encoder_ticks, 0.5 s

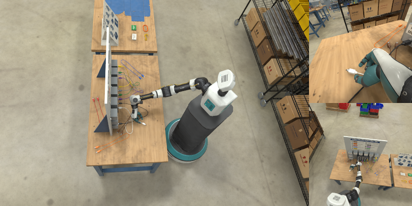R joints 36 33 50 81 -86 -31, 503 -338 40, -28 63 -72, 92 40 -1, 15, tips 14 26 124, 15 69 126, 7 43 74, -10 40 66, -21 39 59. Torso joints 359. Base. Camera 1080 215 1968, -37 -29 -88, -77 62 12
2456,2418,2615,2969,1064,1698,15,14,26,124,15,69,126,7,43,74,-10,40,66,-21,39,59,359,0,0,2048

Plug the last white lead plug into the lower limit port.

2401,2408,2675,2977,1102,1717,16,15,26,124,15,68,125,7,43,74,-10,40,66,-21,39,59,359,0,0,2048
